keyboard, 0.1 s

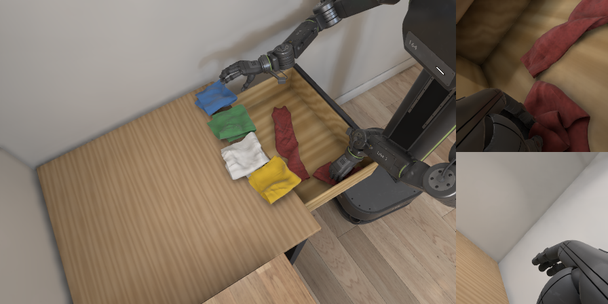R -55 855 745, -69 69 -22, -66 -72 -21, 81, tips 13 -10 103, 18 89 104, 4 89 105, -10 90 102, -23 87 86. L 324 1102 503, 22 97 1, 88 -21 42, 0, tips 13 -38 101, 17 -51 104, 3 -50 104, -10 -48 102, -23 -50 92. Base. Camera 1802, -8 87 48, 100 9 0

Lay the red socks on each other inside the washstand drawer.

L> d1 w1 index 0 1 0
